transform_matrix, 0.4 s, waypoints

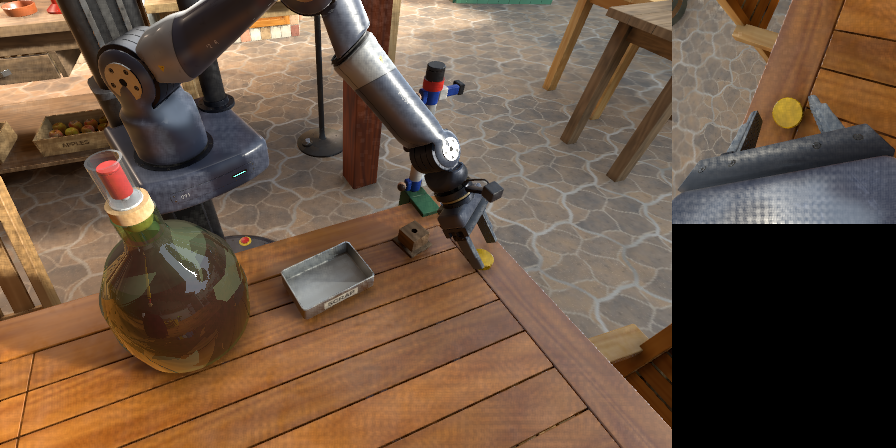R 606 386 32, 59 19 -79, 32 -95 1, 70. Camera 799 -119 588, -55 41 -72, 61 80 -1
matrix: 0.742 0.320 0.588 0.606 0.256 -0.947 0.192 0.386 0.619 0.008 -0.785 0.032; gripper: 0.070

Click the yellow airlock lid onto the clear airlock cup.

matrix: 0.743 0.319 0.588 0.610 0.250 -0.948 0.199 0.387 0.621 -0.001 -0.784 0.021
